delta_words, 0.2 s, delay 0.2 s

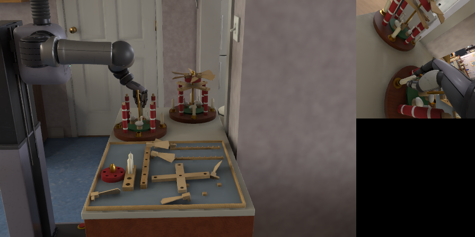R -168 509 1522, 0 100 -1, 97 -1 -23, 2, tips 13 29 105, 13 51 106, 6 38 54, -8 35 48. Base. Camera 598, 0 35 94, 100 1 0

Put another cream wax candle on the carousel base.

R down 5 close 2t500507498i501492498m500500500r500500500
